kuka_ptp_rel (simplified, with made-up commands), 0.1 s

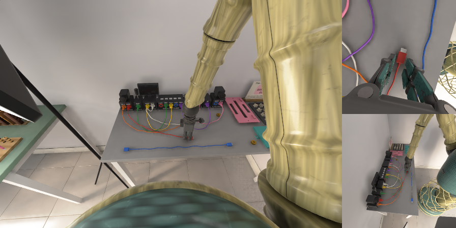R joints 141 -5 11 129 -20 -14 133, 553 -129 29, -1 -3 -100, -98 21 0, 28. Torso joints 594. Base. Camera 132 -4 645, 71 -3 -71, -5 -100 0

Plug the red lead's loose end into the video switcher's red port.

; hold
